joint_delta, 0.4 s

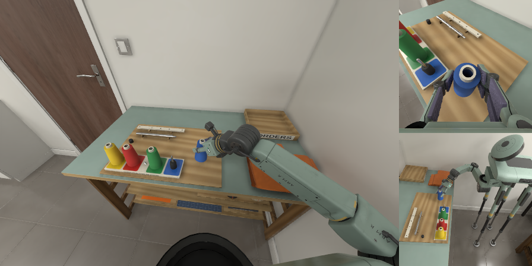R joints 86 86 -75 140 -89 57 11, 646 35 893, 52 51 -68, 71 -71 1, 48. Torso joints 572. Base. Camera 241 7 1311, 76 7 -64, 9 -100 0

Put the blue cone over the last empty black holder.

R407523584459651539397492 B500500500
